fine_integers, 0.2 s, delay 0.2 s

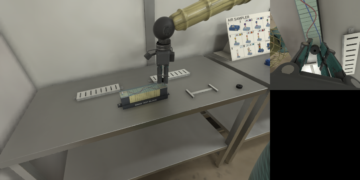R 632 95 106, 0 -1 -100, 88 -47 0, 25. Base. Camera 96 359 457, 80 -17 -57, -27 -96 -10
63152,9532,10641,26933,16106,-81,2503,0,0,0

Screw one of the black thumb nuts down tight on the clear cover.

63175,9536,9433,26939,16094,-75,13,-19,1,-2
